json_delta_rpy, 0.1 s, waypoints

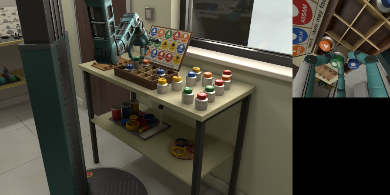R 215 382 90, -9 25 -97, -69 -71 -12, 40, tips 0 -26 151, 25 15 152, -26 15 154. Base. Camera 233 -998 498, 1 91 -42, 100 -2 -1

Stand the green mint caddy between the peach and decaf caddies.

{"arm": {"position": {"x": 0.0, "y": 0.1, "z": 0.8}, "rotation": {"roll": 0.2, "pitch": -0.9, "yaw": -0.2}, "grip": 0.17, "thumb": {"thumb_x": 0.0, "thumb_y": 9.1, "thumb_z": -3.5}, "index": {"index_x": -0.3, "index_y": 0.3, "index_z": 0.1}, "middle": {"middle_x": 13.8, "middle_y": -8.0, "middle_z": -4.4}}}
